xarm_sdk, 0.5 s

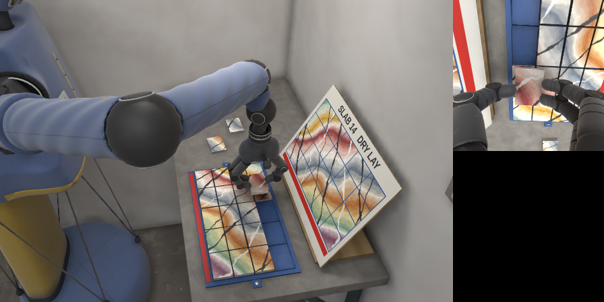R 703 -257 892, 0 1 -100, -100 -6 0, 41, tips 0 -33 159, 15 31 160, -15 31 160. Base. Camera 539 -1137 1810, 6 74 -66, 100 -10 -1
arm.set_servo_cartesian([703.2, -256.5, 892.1, 180.0, 0.7, -86.4])
arm.set_gripper_position(230)
arm.move_thumb(0.0, -32.5, 159.0)
arm.move_index(15.2, 31.3, 160.0)
arm.move_middle(-15.2, 31.3, 160.4)
base.move(0.0, 0.0, 0.0)

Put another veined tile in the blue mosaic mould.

arm.set_servo_cartesian([720.8, -328.5, 885.5, 179.9, 0.3, -85.9])
arm.set_gripper_position(148)
arm.move_thumb(0.0, -24.2, 154.9)
arm.move_index(15.2, 25.2, 157.5)
arm.move_middle(-15.2, 24.2, 158.3)
